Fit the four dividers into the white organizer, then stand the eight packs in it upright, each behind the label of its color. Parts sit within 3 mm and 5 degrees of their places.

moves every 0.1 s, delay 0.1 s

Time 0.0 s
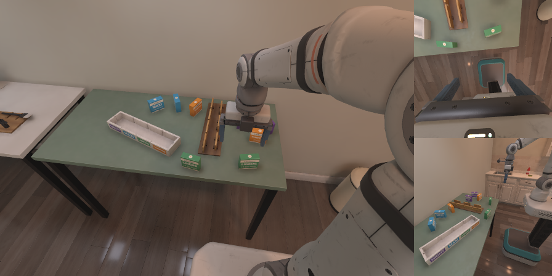C548 R526613350501600500599499485110e539515267

hold
B500500503
B500500510
B500500521
B500500535
R499500500 B500500549
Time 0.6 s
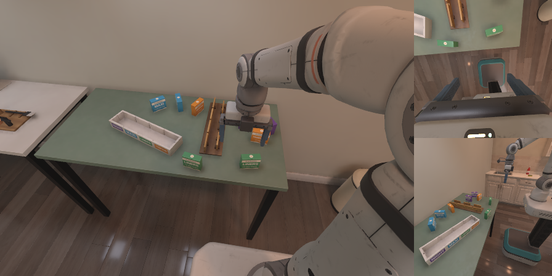C548 R526613350501600500599499485110e539515267

R499500500 B501500562
R499500500 B501501575
B501501585
B500501595
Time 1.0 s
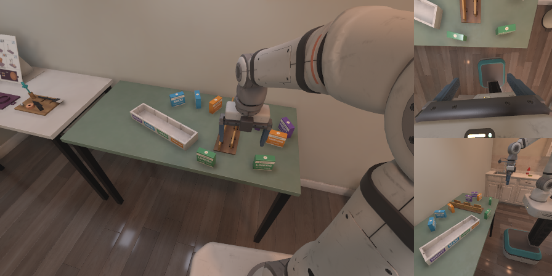C548 R526613350501600500599499485110e539515267

R499500499 B501502604
B502503611
R499500501500499500500 B501502615
B500503620
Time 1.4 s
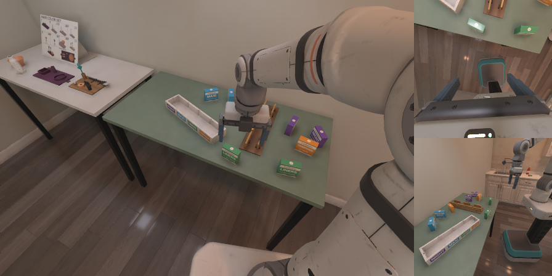C548 R526613350501600500599499486110e539515267

B501505619
R498501501 B501506617
B499503612
B500505608
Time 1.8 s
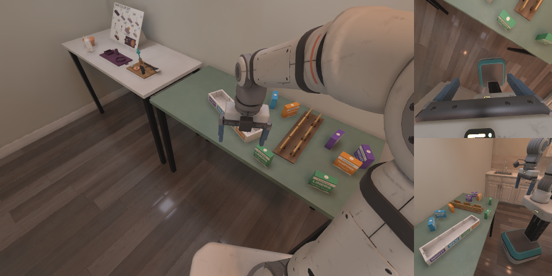C548 R526614350501600500599499486110e539515267

B504510594
B502506578
R505499498 B500503571
B501507563
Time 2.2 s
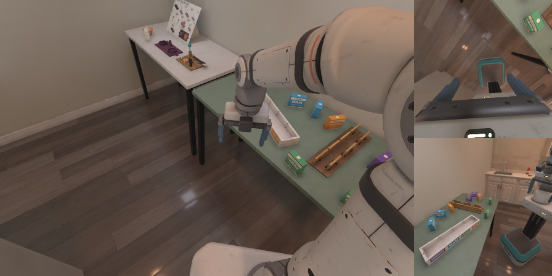C548 R525613350500600501599500486110e538515268

R497502504 B500507554
B499506546
B500507536
R500500500500501500500 B501508522
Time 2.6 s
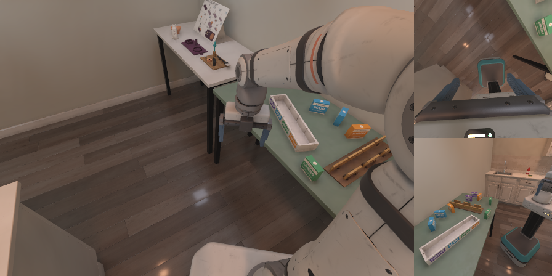C548 R526613350500600501599500486110e538515268

B503507511
R503499499 B509507506
B518507502
B526507493
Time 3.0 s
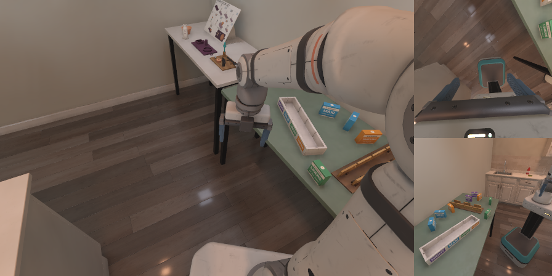C548 R526613350501600500599499485110e539515267

B533505485
B538504482
B543503482
B548503482
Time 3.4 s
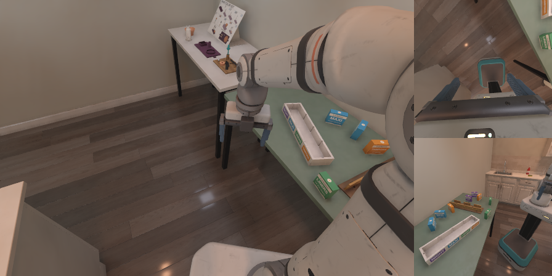C548 R526613350501600500599499485110e539515267

B550502482
B551501482
B550501482
B549500482
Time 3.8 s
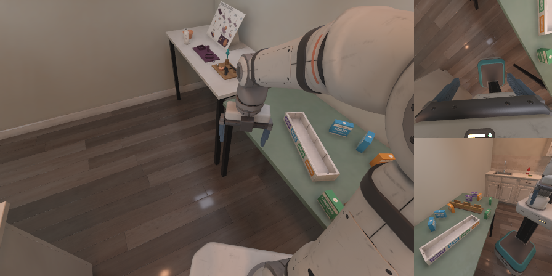C548 R526613350501600500599499485110e539515267

R500500500 B545500482
B541499482
B535499482
B528498482
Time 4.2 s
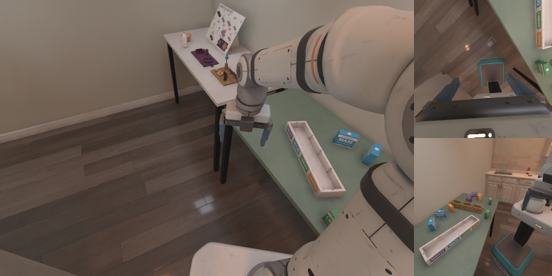C548 R526613350501600500599499485110e539515267

B519498482
B511498485
B504497487
B502497482
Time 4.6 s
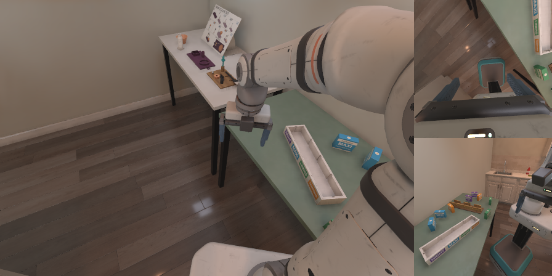C548 R526613350501600500599499485110e539515267

B502496471
R501500501 B504496457
B505496442
R501500500 B506496428
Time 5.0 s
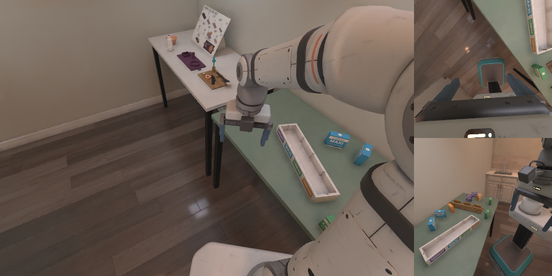C548 R526613350501600500599499485110e539515267

B507496415
B508495405
B510495396
R502500501 B509495394
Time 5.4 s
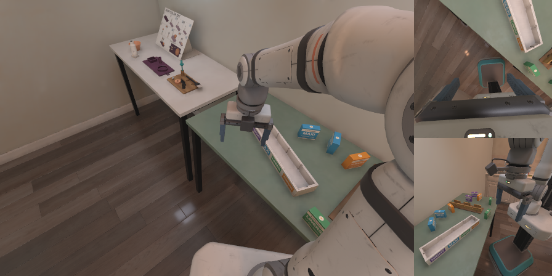C548 R527613350501600500599499485110e539515267

R501500500500501500500 B508495392
B509493393
B510491400
B506494412
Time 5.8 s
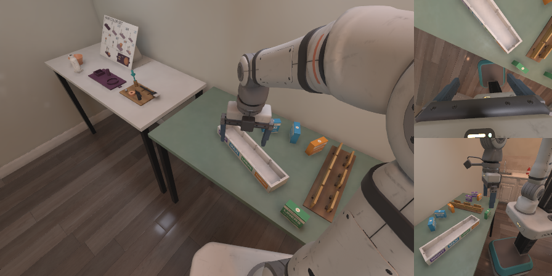C548 R527614350500600500599500484110e538515266

B503494420
R497499498 B503489439
B501489450
R498500499500499500500 B499489461
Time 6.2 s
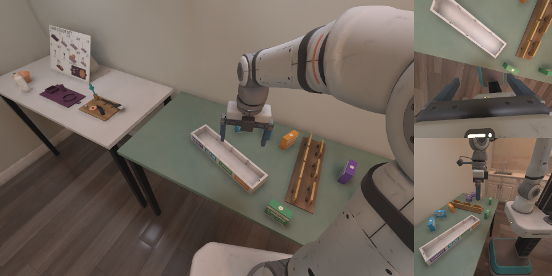C548 R526614350500600500599500485110e538515266

B498487478
hold
R500500500
hold
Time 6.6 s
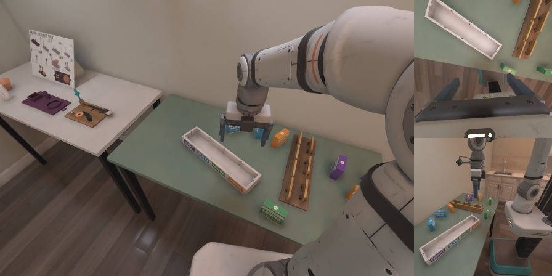C548 R526613350501600500599499485110e539515267

hold
hold
hold
hold
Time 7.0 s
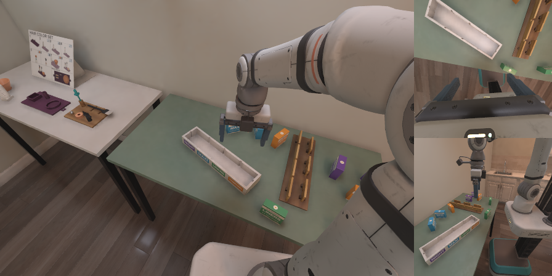C548 R526613350501600500599499485110e539515267

hold
hold
hold
R509507503500501500460 B500500500
R520515508500502500460
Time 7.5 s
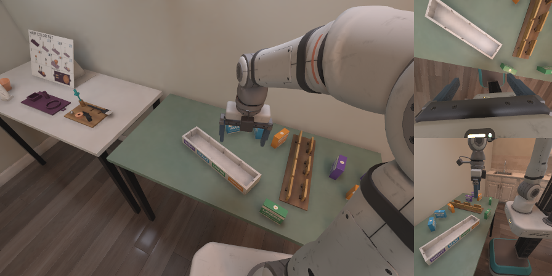C548 R528614350501600500599499485110e540515268

R531524515500504500460
R537529515500504500460
R541531514500505500460
R542533517500505500460
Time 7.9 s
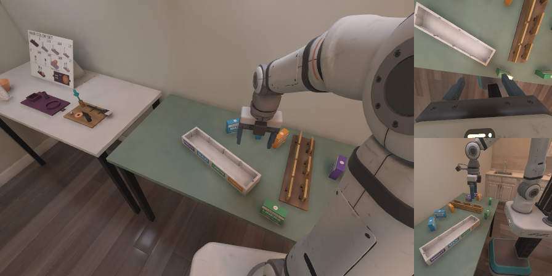C548 R542625356500600500598500479076e541516279

R542533518500505499460
R541532517500504499463
R542532517500504500500
R542532517501505500500
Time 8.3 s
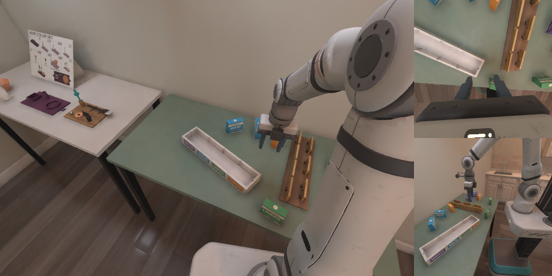C548 R559639363500600499596500473040e547521293

R542532517501505499500
R541532517501505499500
R542533517500505499500
R542533517500505500500
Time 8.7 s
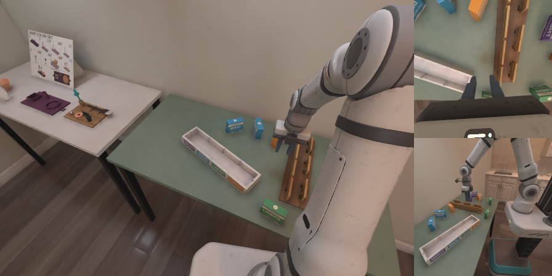C548 R576652370500600500594500466030e556529307

R541533517500504500500
R540532516500504500500
R537531515500504499500
R532528513501504499500
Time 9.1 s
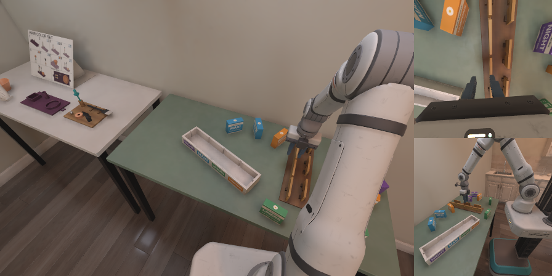C548 R593666376499600499592500461030e567540319

R521522509501503499500
R512516504
R504508501
hold
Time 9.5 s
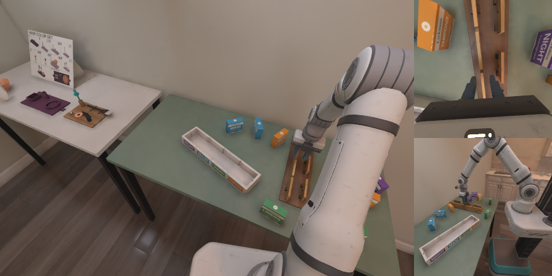C548 R599673379500600500591500458030e572545323

hold
hold
R500500500
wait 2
R496502498
R494505495500500501500
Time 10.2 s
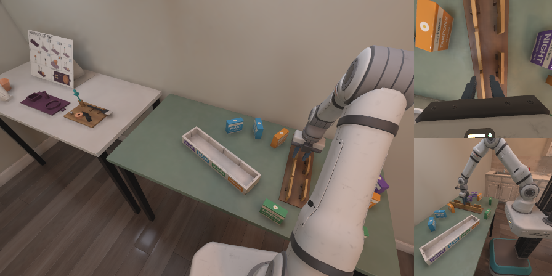C548 R599674378500600500591500458030e572545323

R495510496
R498515498
R499519499
R499520500500499500486
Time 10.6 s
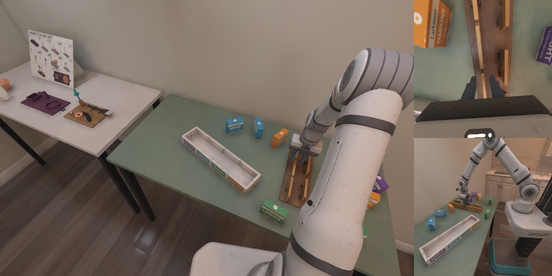C548 R597679377499600500591501458030e573548325

R500516500
R500511500
hold
hold
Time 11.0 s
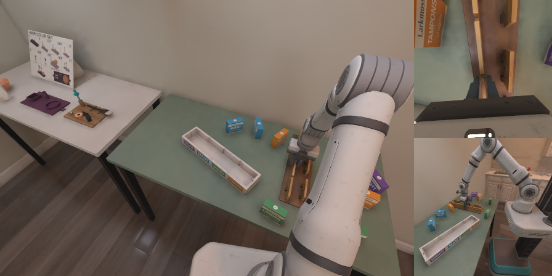C548 R597684377499600500591501459016e574551328

hold
R500500500500500500484
hold
hold
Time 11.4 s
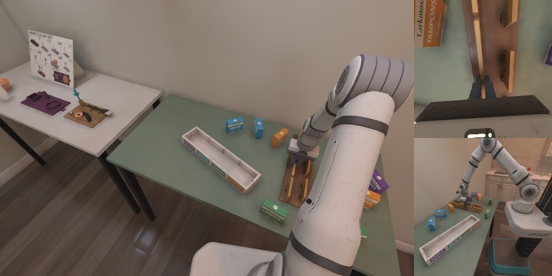C548 R597684377499600500591501459007e574551328

hold
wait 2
R500488500
R500474500
R498458500500497500500
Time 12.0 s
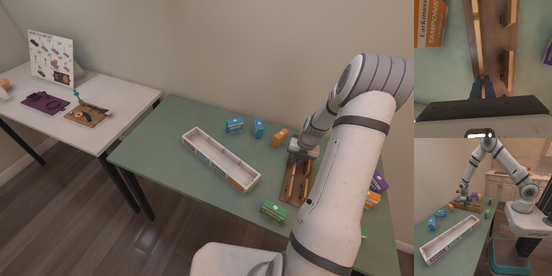C548 R597680377499600500591501459007e573548325

R494451500500492500500
R483452502500487500500
R470458503500483500500
R458468504500481500500
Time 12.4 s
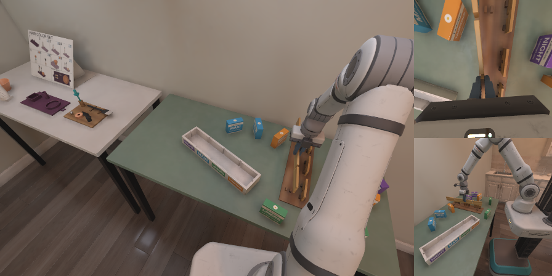C548 R591661378500600500597500475007e565537317

R451477504501481500500
R447486505501481500500
R446491505501481500500
R445495505500481500500
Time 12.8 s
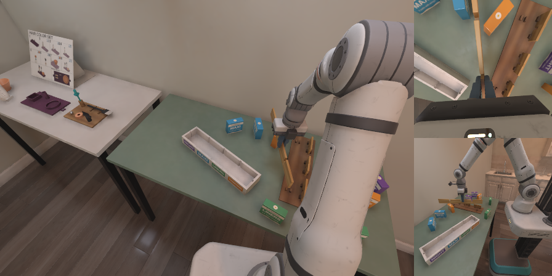C548 R569654380500600501600500502007e553532313

R445497505500481501500
R445499505501481501500
R445501504501481501500
R446504504501481500500
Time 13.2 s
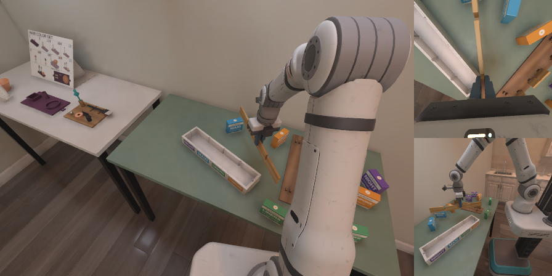C548 R546653383500600501595500530007e543531314

R446507505500481500500
R447512505500481501500
R449517504501482501500
R457525504501483501500
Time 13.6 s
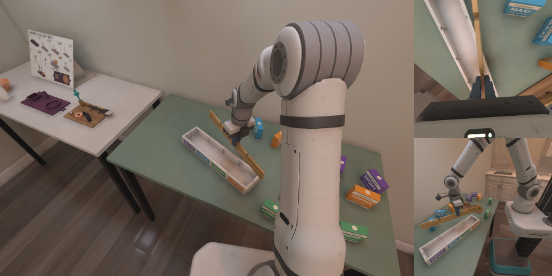C548 R525658385499600502584500554007e533535318

R467531503501484501500
R482530501500488501500
R493523500500493501500
R499511500
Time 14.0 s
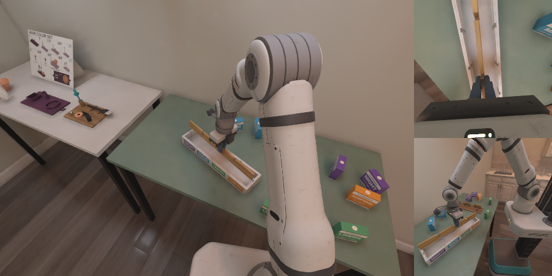C548 R515670385498600502573501568007e528541325

R500504500501499500500
hold
hold
hold
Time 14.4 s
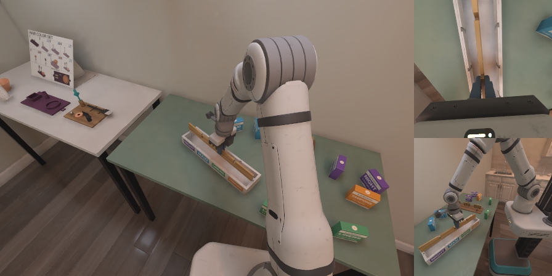C548 R515671386498600502572500569007e527542325

hold
R501499500
R502499502500499500500
R503501503
R502503502
R500505500
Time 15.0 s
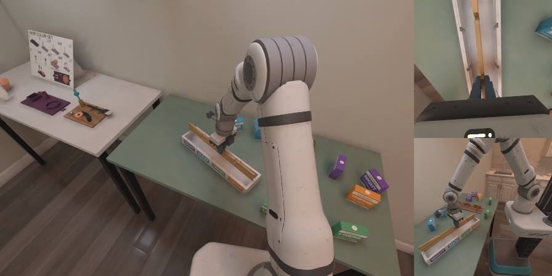C548 R516671386498600502572500570007e528542326

R500505499
R500504499
hold
hold
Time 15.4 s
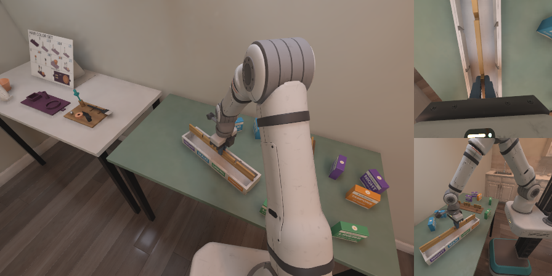C548 R516673386498600502572500570007e528543327

hold
R500501500
R501503499500500499500
R502504498
R501505498499499499500
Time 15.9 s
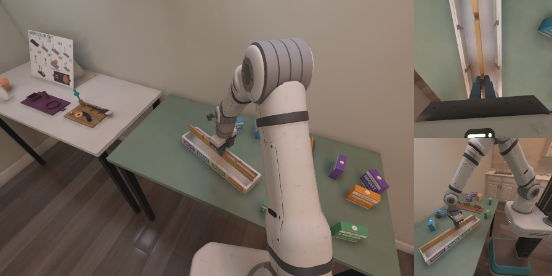C548 R516674386499600502572499570007e527543327

R501505499499499499500
R501503499499500499500
hold
hold
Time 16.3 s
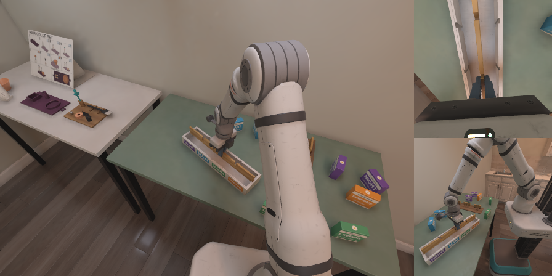C548 R516676386500600501571499570007e527544328

R501500499
R501501499
R500504499
R500508500499500499500
R500512500
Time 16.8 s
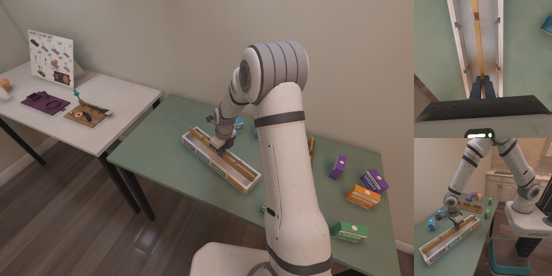C548 R516677386501600500571499570007e526546329

R500514500
R500514500
R500513500
R500509500
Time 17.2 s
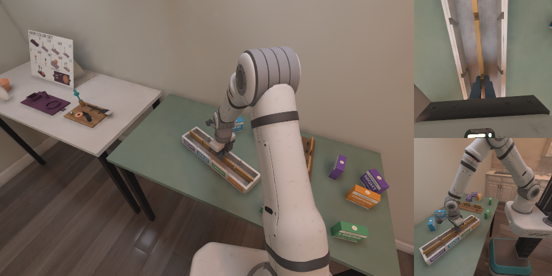C548 R516683386501600500571499570007e526549333

R500506499500500500511
hold
hold
hold
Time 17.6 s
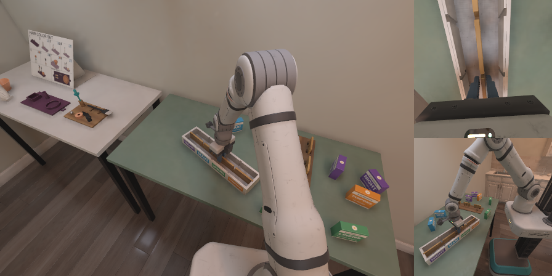C548 R516685386501600500571499570018e526550333

hold
hold
hold
R500488500
R501475500
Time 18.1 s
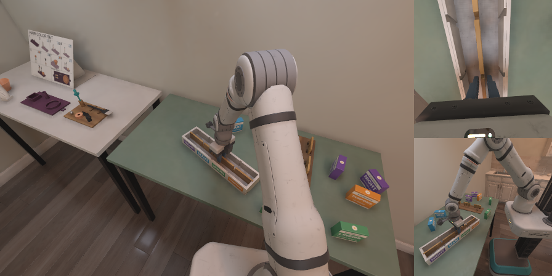C548 R516685386501600500571500570018e526549333

R502465500500501500500
R506463501500504500500
R521468505500508500500
R537477509500513500512
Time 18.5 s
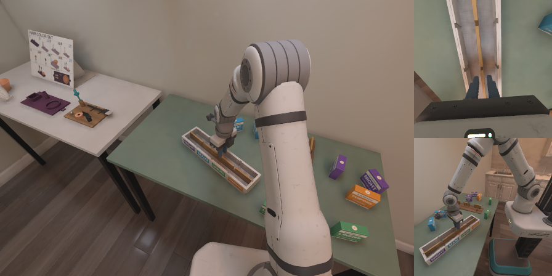C548 R518671387501600500574499567018e529541326

R549486511500515500500
R553492513500516500500
R554495513500516500500
R555498513500517500500
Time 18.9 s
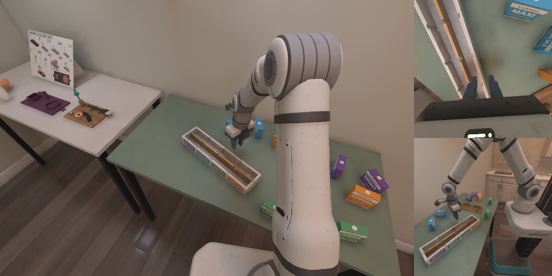C548 R538665391500600500587499550030e540541326

R555499512500517500500
R555500512500516500500
R555500512500516500500
R555501512500516500500
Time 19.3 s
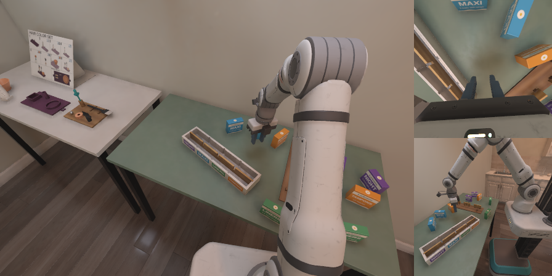C548 R561665396500600500596500528030e552544328

R555501513500516500500
R555501512500516499500
R555502513500516499500
R554502513500516500500
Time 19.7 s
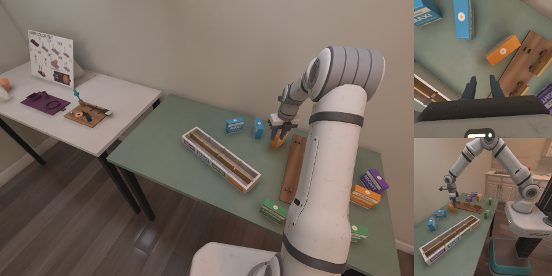C548 R584665401500600500600500505030e564550331

R554503512500516500500
R555503512501516499500
R555505512501517499500
R554506512500516500500
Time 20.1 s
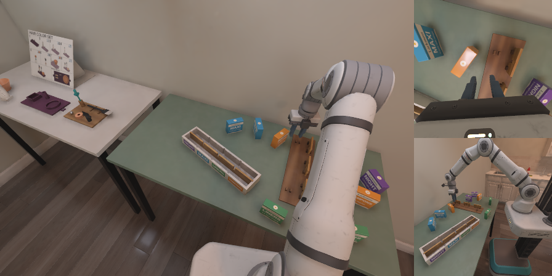C548 R607666406500600500598500482030e576560334

R550509512500515500500
R543511510500513500500
R528513506501509499500
R514513503501505499500
